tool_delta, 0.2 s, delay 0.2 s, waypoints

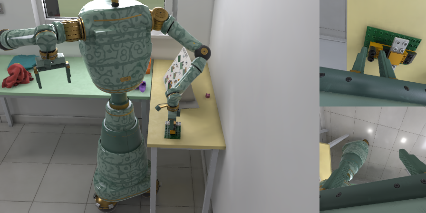R -432 706 1188, 1 100 0, -91 0 -42, 110. L 97 1153 1477, 0 100 0, 7 0 100, 26. Base. Camera 1233, 1 57 82, 100 -2 0

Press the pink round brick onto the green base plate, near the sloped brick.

R500501500499499500500 L453532473500503468517 B500500500
